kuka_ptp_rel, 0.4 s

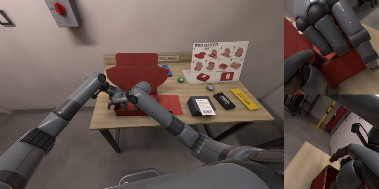R joints 19 15 -35 108 46 -66 -25, 502 70 68, 7 22 -97, 29 93 23, 56, tips 18 -3 124, 28 95 125, 6 43 79, -13 41 67. L joints 41 29 -37 79 78 -76 -59, 585 71 23, 0 1 -100, 7 100 1, 28, tips 16 -24 123, 26 -69 125, 6 -69 125, -15 -69 120. Torso joints 667. Base. Head -10 50. Camera 128 -13 617, 63 -11 -77, -17 -98 0

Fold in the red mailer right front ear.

R: PTP_REL {A1 -4.25, A2 6.14, A3 6.50, A4 8.57, A5 5.61, A6 -4.61, A7 -1.63}
R: GRIP(56.1)
R: SET_thumb({thumb_x -1.4, thumb_y 0.5, thumb_z 0.1})
R: SET_middle({middle_x 0.0, middle_y 0.3, middle_z -3.5})
L: PTP_REL {A1 0.17, A2 -0.27, A3 -0.09, A4 -0.77, A5 0.06, A6 0.12, A7 -0.42}
L: GRIP(28.0)
SET_torso({t1 1.5})
